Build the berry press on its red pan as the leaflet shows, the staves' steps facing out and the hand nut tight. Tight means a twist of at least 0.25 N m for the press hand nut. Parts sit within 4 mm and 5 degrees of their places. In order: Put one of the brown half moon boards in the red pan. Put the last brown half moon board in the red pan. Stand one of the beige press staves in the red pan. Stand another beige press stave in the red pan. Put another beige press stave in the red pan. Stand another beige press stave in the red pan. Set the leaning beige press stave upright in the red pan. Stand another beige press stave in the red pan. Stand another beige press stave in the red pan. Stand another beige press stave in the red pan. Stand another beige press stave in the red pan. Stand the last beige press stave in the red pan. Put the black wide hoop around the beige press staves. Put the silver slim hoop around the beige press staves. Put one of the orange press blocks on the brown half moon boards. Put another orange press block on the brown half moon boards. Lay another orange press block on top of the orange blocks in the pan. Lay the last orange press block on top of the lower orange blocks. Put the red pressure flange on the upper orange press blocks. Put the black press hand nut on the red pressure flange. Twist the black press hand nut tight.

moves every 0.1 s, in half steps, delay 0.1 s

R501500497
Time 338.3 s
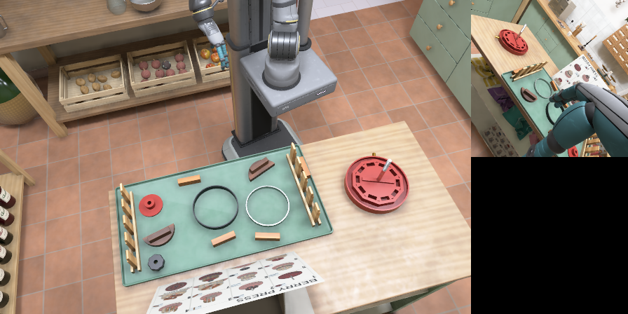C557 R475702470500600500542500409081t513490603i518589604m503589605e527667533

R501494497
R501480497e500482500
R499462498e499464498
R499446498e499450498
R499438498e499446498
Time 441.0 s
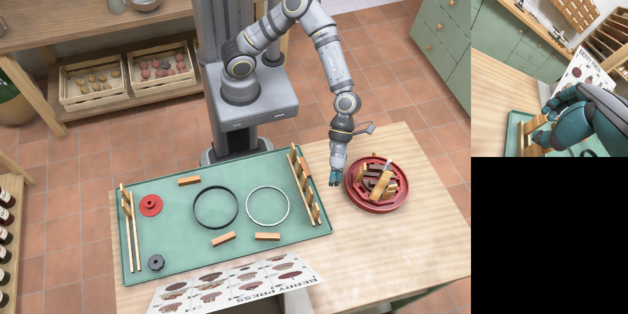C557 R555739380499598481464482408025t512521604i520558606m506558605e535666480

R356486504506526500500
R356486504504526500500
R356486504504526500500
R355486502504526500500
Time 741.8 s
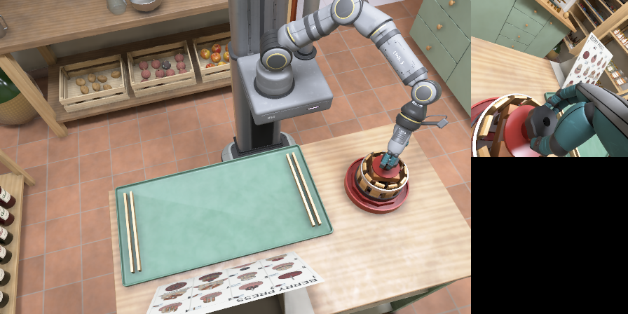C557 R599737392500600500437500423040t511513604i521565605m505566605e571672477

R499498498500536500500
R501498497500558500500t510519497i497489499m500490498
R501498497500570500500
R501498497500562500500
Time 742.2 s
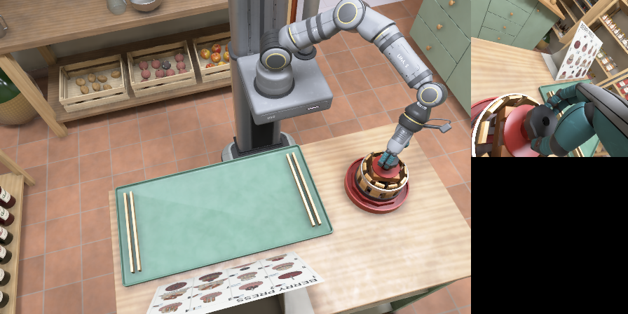C557 R599736392500600500423500437040t509513604i521565605m505565605e573675475

R501500497500540500500t512520496i498489498m500492498
hold
hold
hold
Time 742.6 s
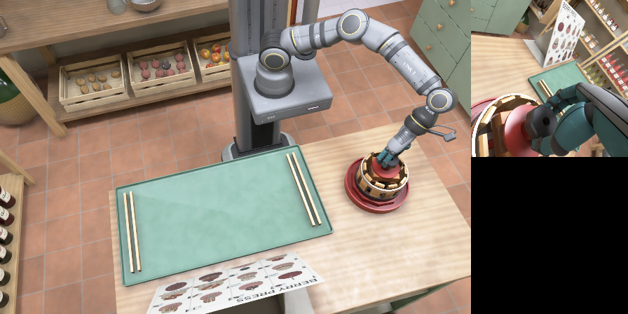C557 R599736392500600500411500454040t508513604i521566606m505565605e576681469

Rt515520496i497488497
Rt510515498i498491498m500493498
Rt504505500i499497500m500498500
Rt500499500i500500501m500501500
Rt501499500i500501500m500501500
Rt501498500i500502500m500501500
Rt501498500i500502500m500502500
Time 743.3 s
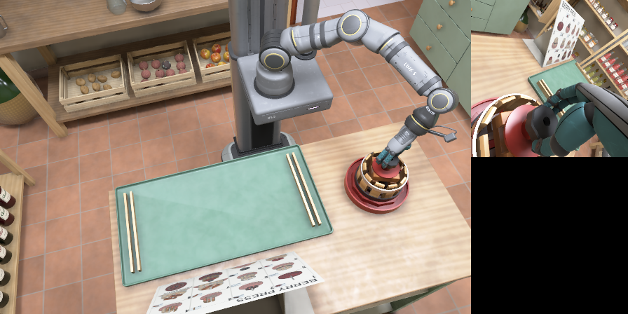C557 R600736392500600500411500455043t507511604i522567606m505567605e576681469

Rt502494500i499505500m500505500
Rt503490500i499510500m500512500
Rt503489500i499510499
Rt503493500
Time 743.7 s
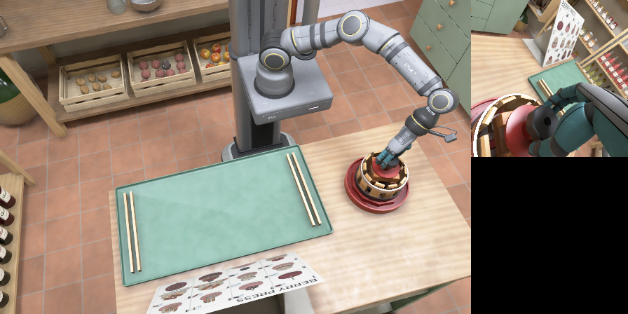C557 R600737392500600500410500456055t509506604i521573606m505573606e576681469

R497498499
Ri500501500
R497496499
R497484499
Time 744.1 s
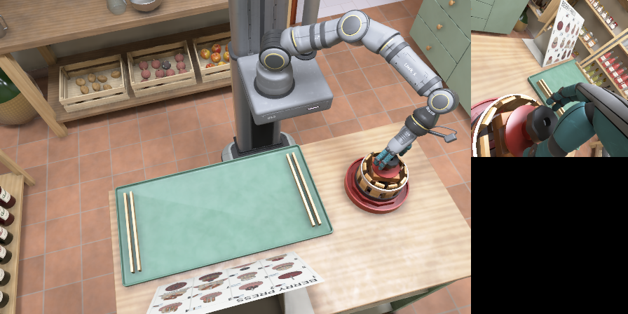C557 R600736392500600500410500456069t512499604i520580605m505580605e576681469

R497468499
R494452502
R490442508
R480436521
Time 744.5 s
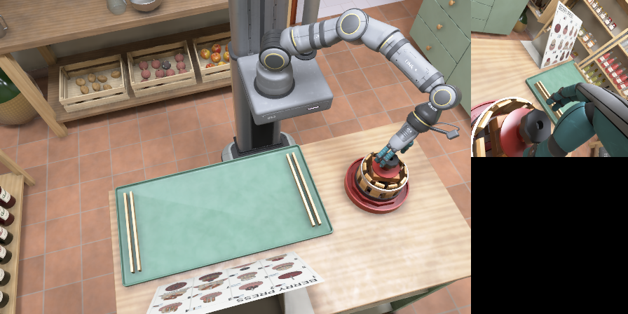C557 R599731392500600500410500456069t512499604i520580605m505580605e575680469

R468434534
R460434545
R457438549
R461446543
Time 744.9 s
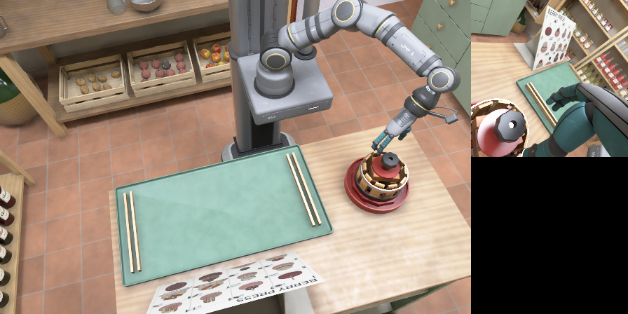C557 R595721397500600500410500456069t512499604i520580605m505580605e571673474

R468458534
R480474521
hold
hold
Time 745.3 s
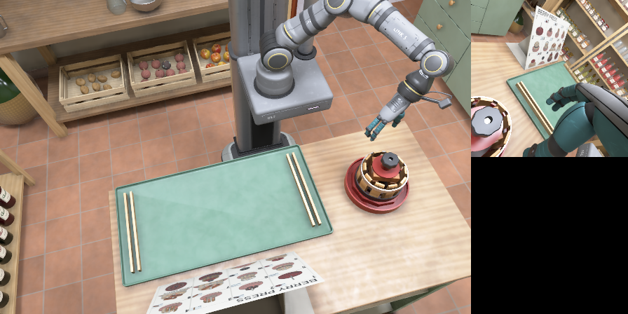C557 R590714403500600500410500456069t512499604i520580605m505580605e566666480

hold
hold
hold
hold
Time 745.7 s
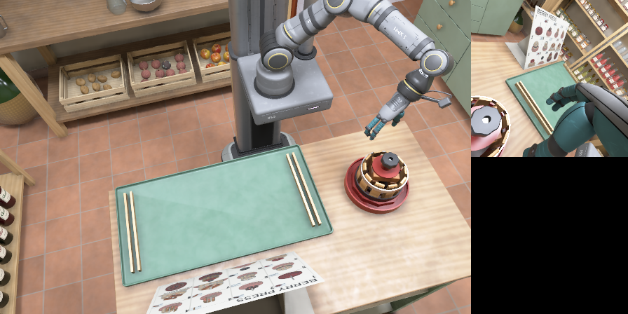C557 R590714403500600500410500456069t512499604i520580605m505580605e566666480

hold
hold
hold
hold
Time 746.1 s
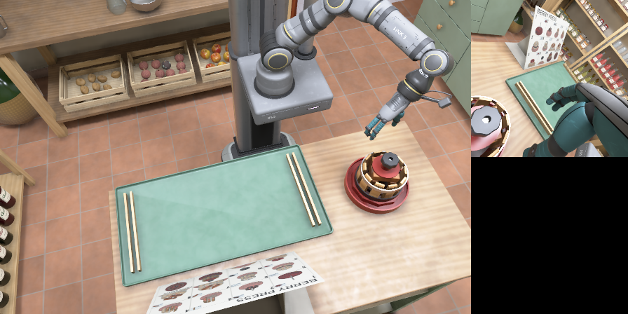C557 R590714403500600500410500456069t512499604i520580605m505580605e566666480

done
